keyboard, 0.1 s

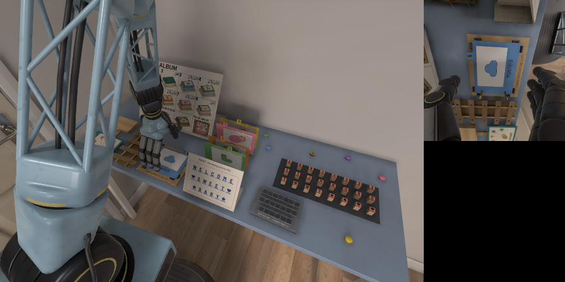R -220 650 578, 0 100 -1, -43 -1 -90, 146, tips 0 -85 176, 30 88 177, 0 84 178, -30 89 176. Base. Camera 1540, -3 73 68, 100 4 0

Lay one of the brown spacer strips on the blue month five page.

> z7 thumb 0 -1 0 index 0 4 -2 middle 0 2 0 ring 0 9 -6
